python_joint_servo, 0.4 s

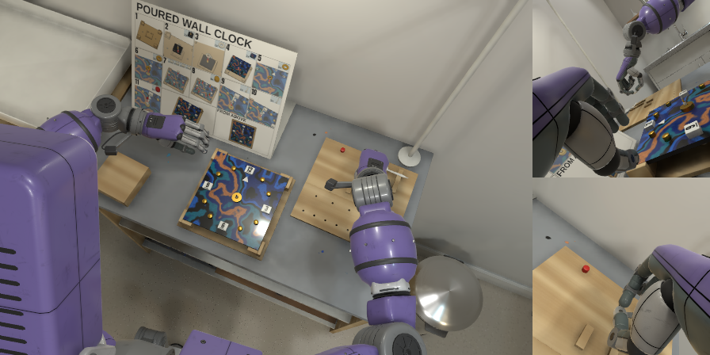R joints 68 55 -47 85 45 -53 31, 608 -350 70, 7 -1 -100, 100 -6 7, 1, tips 18 34 106, 19 57 108, 7 44 64, -10 41 57. L joints 75 35 -62 64 142 -58 -95, 554 55 89, 7 -64 -77, -9 76 -64, 30, tips 15 -24 124, 21 -70 126, 4 -69 126, -12 -70 122. Torso joints 440. Base. Camera 152 -238 1033, 37 11 -92, 28 -96 0
right.servo_j([1.186, 0.954, -0.823, 1.489, 0.784, -0.923, 0.543])
right.gripper.move(0.001)
right.move_thumb(0.018, 0.034, 0.106)
right.move_index(0.019, 0.057, 0.108)
right.move_middle(0.007, 0.044, 0.064)
right.move_ring(-0.010, 0.041, 0.057)
left.servo_j([1.318, 0.610, -1.084, 1.111, 2.480, -1.017, -1.663])
left.gripper.move(0.030)
left.move_thumb(0.015, -0.024, 0.124)
left.move_index(0.021, -0.070, 0.126)
left.move_middle(0.004, -0.069, 0.126)
left.move_ring(-0.012, -0.070, 0.122)
torso.move(0.440)
base.move(0.000, 0.000, 0.000)

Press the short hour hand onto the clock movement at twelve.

right.servo_j([1.170, 0.988, -0.894, 1.684, 0.991, -0.859, 0.245])
right.gripper.move(0.000)
right.move_thumb(0.018, 0.039, 0.104)
right.move_index(0.019, 0.052, 0.105)
right.move_middle(0.007, 0.044, 0.063)
right.move_ring(-0.010, 0.042, 0.057)
left.servo_j([1.318, 0.611, -1.085, 1.112, 2.480, -1.016, -1.663])
left.move_thumb(0.015, -0.023, 0.124)
left.move_index(0.021, -0.069, 0.125)
left.move_middle(0.004, -0.068, 0.126)
left.move_ring(-0.012, -0.069, 0.122)
